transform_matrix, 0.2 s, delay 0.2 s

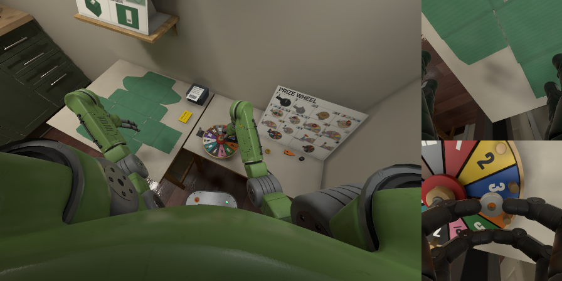R 452 -93 83, 0 -1 -100, 1 -100 1, 19, tips 18 -17 130, 18 18 130, -18 7 130, -18 -5 129. L 399 485 146, 0 0 -100, 64 -77 0, 126, tips 18 74 147, 18 -74 147, -18 -74 147, -18 74 147. Base. Camera 94 6 793, 43 3 -90, 8 -100 0
right matrix: 1.000 0.013 0.003 0.452 0.013 -1.000 -0.010 -0.093 0.003 0.010 -1.000 0.083; gripper: 0.019; thumb: 0.018 -0.017 0.130; index: 0.018 0.018 0.130; middle: -0.018 0.007 0.130; ring: -0.018 -0.005 0.129
left matrix: 0.766 0.642 0.001 0.399 0.642 -0.766 0.000 0.485 0.001 0.001 -1.000 0.146; gripper: 0.126; thumb: 0.018 0.074 0.147; index: 0.018 -0.074 0.147; middle: -0.018 -0.074 0.147; ring: -0.018 0.074 0.147
base: 0.000 0.000 0.000

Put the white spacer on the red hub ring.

right matrix: 1.000 0.014 -0.001 0.445 0.014 -1.000 -0.002 -0.029 -0.001 0.002 -1.000 0.094; gripper: 0.004; thumb: 0.018 -0.013 0.129; index: 0.018 0.013 0.128; middle: -0.018 0.003 0.127; ring: -0.018 -0.001 0.127
